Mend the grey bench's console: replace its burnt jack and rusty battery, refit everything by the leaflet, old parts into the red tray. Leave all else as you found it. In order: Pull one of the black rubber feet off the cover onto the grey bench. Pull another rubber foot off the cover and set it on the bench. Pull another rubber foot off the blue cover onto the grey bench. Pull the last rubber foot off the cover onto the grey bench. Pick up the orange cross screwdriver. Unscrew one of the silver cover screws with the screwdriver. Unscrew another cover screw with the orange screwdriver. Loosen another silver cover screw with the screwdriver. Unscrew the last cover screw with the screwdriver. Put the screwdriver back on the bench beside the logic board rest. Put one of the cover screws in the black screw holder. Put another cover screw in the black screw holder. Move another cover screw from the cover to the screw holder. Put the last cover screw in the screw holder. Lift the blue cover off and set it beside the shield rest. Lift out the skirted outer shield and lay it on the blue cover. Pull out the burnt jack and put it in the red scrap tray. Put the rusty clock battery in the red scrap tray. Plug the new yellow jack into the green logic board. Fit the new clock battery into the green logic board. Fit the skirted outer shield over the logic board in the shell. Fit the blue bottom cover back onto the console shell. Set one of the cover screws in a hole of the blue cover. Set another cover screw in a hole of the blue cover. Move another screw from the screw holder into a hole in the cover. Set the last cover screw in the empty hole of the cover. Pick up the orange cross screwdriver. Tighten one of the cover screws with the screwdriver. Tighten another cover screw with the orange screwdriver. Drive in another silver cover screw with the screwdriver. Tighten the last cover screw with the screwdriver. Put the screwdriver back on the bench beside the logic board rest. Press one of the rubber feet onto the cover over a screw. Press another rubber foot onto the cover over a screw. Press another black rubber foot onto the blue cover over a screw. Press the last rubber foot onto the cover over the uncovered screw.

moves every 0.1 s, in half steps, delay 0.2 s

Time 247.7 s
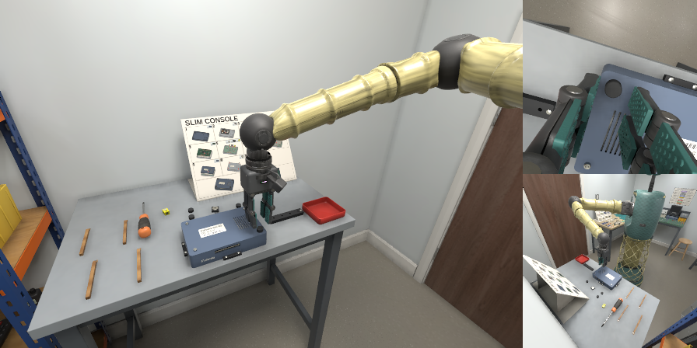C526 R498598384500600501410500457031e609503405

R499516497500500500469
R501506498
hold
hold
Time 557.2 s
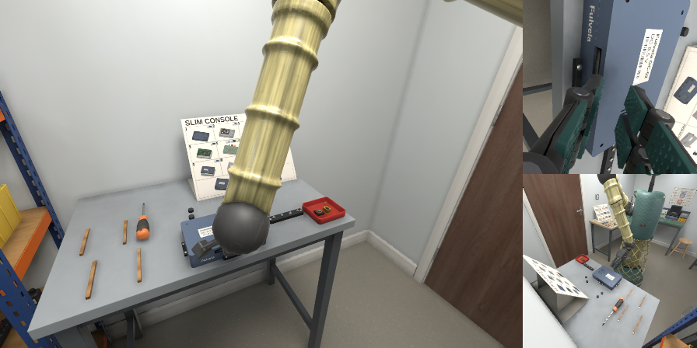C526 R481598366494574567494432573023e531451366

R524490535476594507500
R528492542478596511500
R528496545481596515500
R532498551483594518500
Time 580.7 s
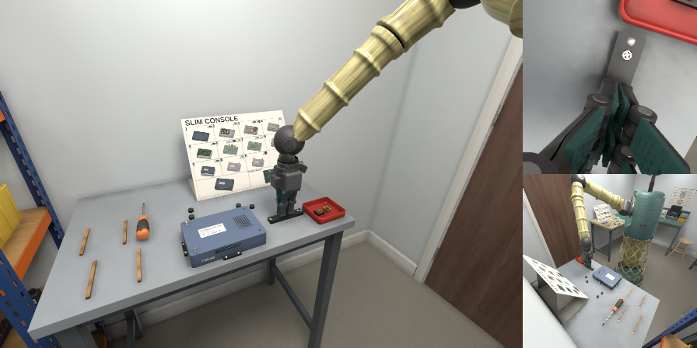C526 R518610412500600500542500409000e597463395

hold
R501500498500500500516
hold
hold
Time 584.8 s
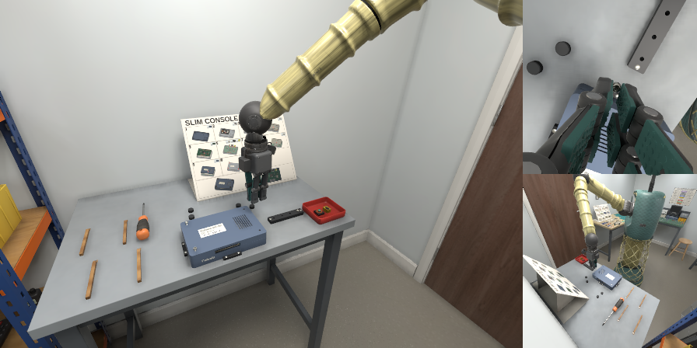C526 R490593406501600500560499420008e580459391

R456532490502486501500
R476522494499490502500
hold
hold
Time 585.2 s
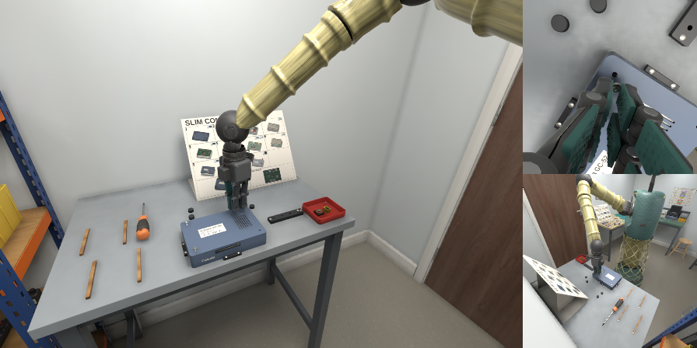C526 R479599403501600500567499426008e570464391

hold
R501498498
hold
R504498500
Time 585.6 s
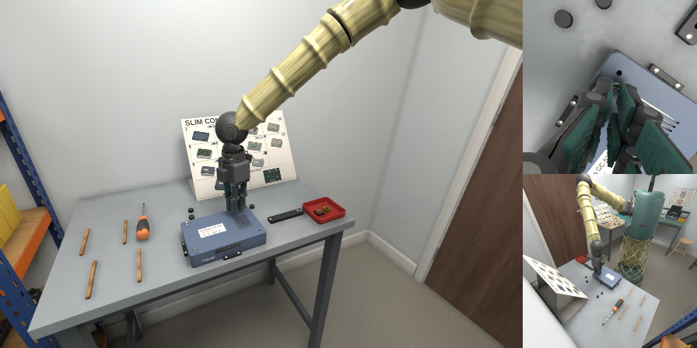C526 R479599403500600500568500426008e570464391

hold
hold
hold
R506502506
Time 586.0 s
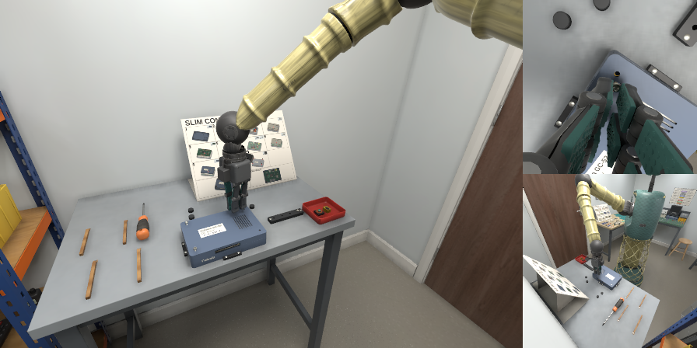C526 R480599404500600500568500426008e571464391

R510504510
R509506509
R503506504
R498506499
R499504497
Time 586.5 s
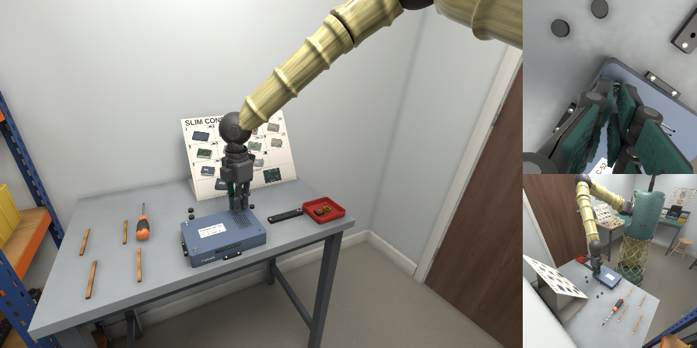C526 R482600405500600500568500426008e572465392

R501504498
R501504498
R500502500500502500500
R500502500
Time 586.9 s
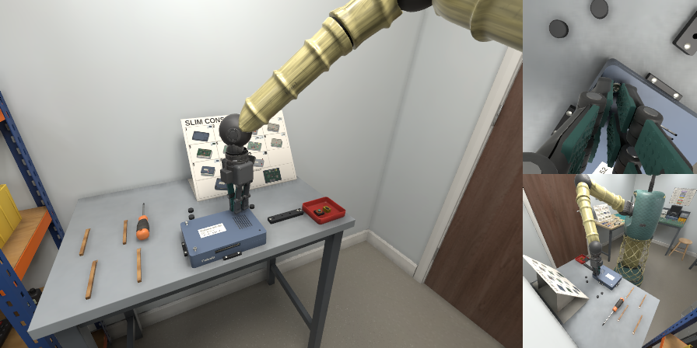C526 R482601405500600500568500426008e571465392

hold
hold
R500500500500500500509
hold
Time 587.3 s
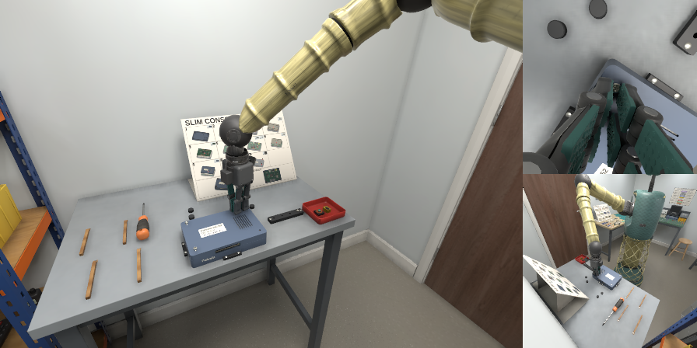C526 R482601405500600500567500426008e571465392

hold
hold
R504490497502502501500
R511476501500506500500
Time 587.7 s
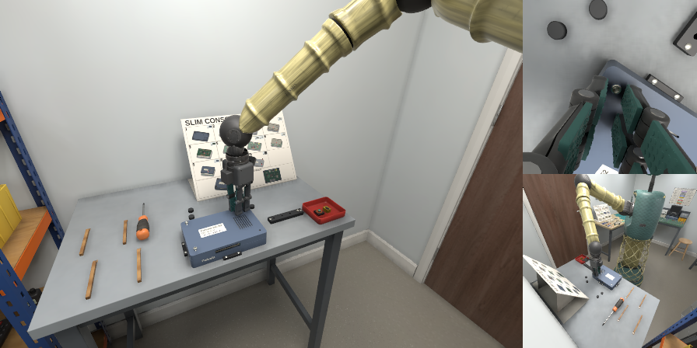C526 R482602405500600500567500426017e571465392

R529468504500512500500
R555474511500516500500
R579482517500516500500
R595492521500516500500e588488506
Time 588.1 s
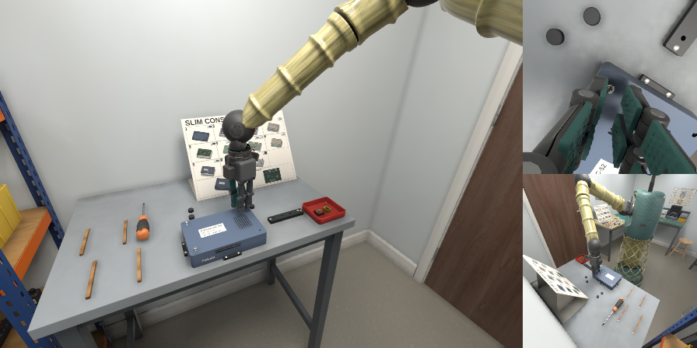C526 R485598406500600500563500423017e575462392

R602502520501516498500e588494506
R604510521499516497500e584498504
R596518519499516497500
R584526517501516498500
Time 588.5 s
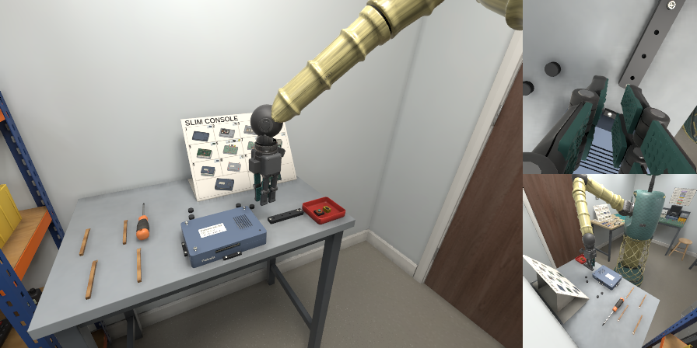C526 R507596411499600500552501415017e597459393

R563534513500512500500
R541540508500508500500
R521534502
R506514501
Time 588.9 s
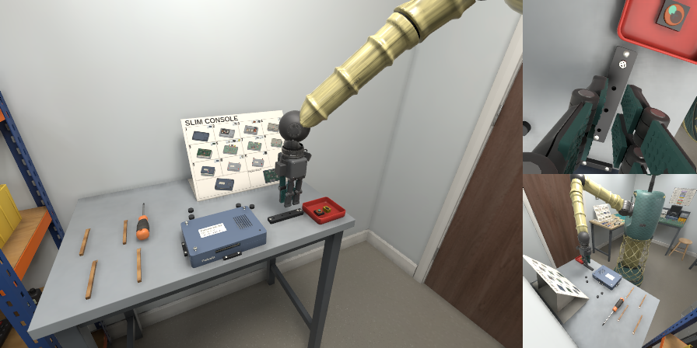C526 R523602414499600500543500410017e607462394

R500500500
hold
hold
hold
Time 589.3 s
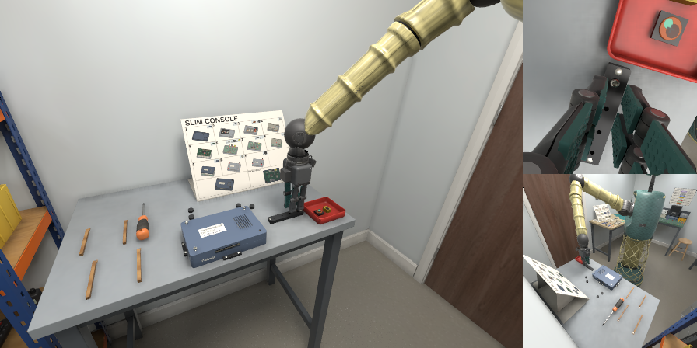C526 R525606415500600500542500409017e607462394

hold
R496500498
hold
hold
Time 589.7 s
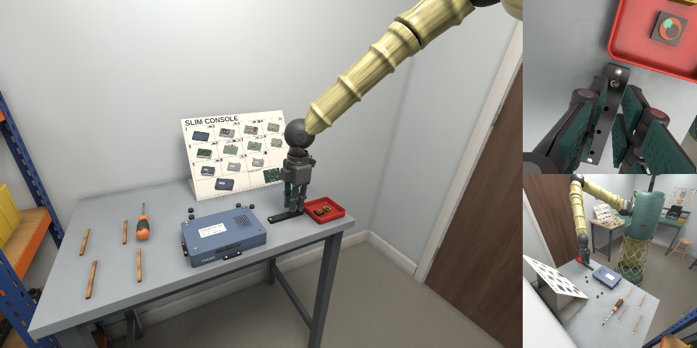C526 R525606415500600500542500409017e606462394

hold
R500510500
R500520500
R500520500
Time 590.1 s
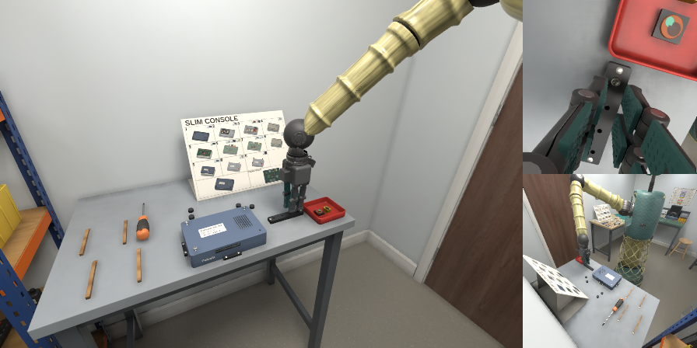C526 R524606415500600500543500409017e606463395

R500512500
R501504498
hold
hold
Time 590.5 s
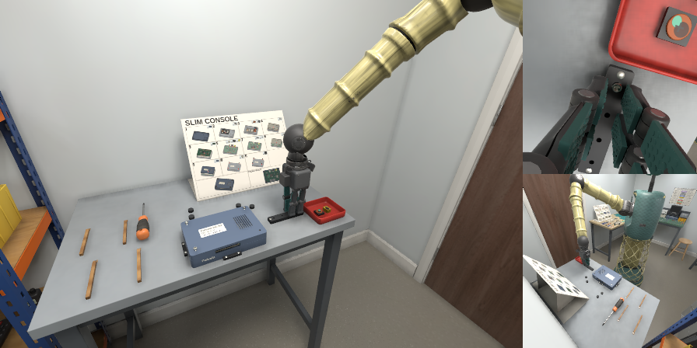C526 R524610415500600500543500409017e604464395

R498498499500500500490
hold
hold
R501500498
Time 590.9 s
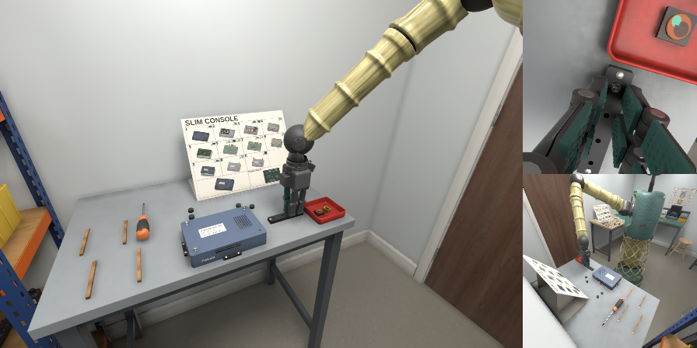C526 R524610415500600500543500409012e604464395

hold
hold
R500502500
hold
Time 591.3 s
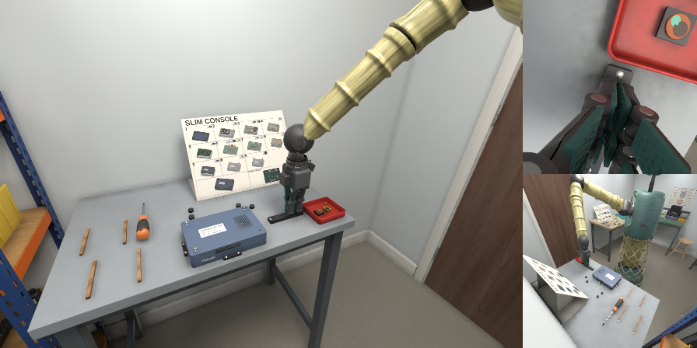C526 R524609415500600500543500409001e604464395

hold
hold
hold
hold
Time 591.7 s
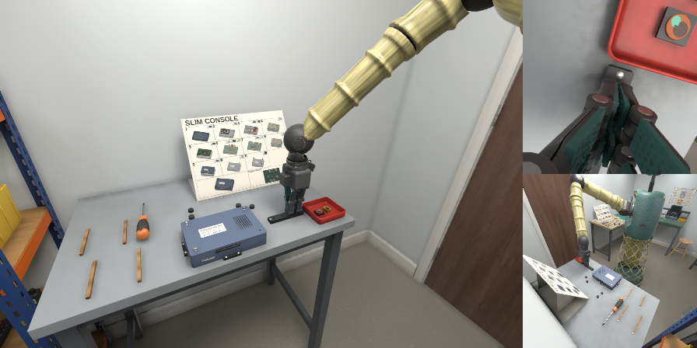C526 R524610415500600500543500409000e604464395

hold
hold
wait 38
R500500500500500500510
hold
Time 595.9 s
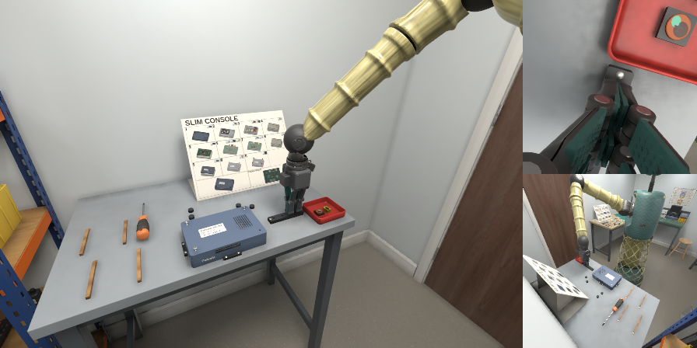C526 R524610415500600500543500409000e604464395

hold
R498502499
R499490497
R499474497
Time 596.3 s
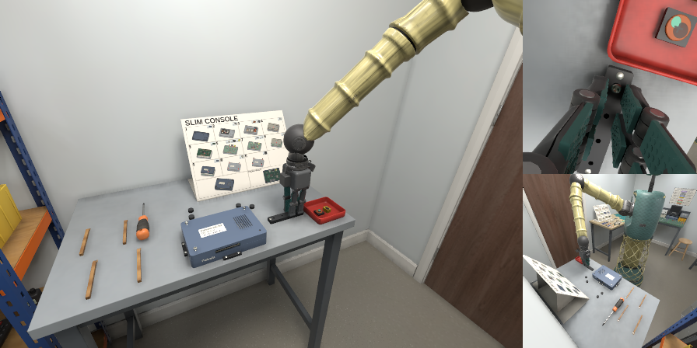C526 R525610415500600500543500409016e604464395

R498472499
R499486497
hold
R498500499
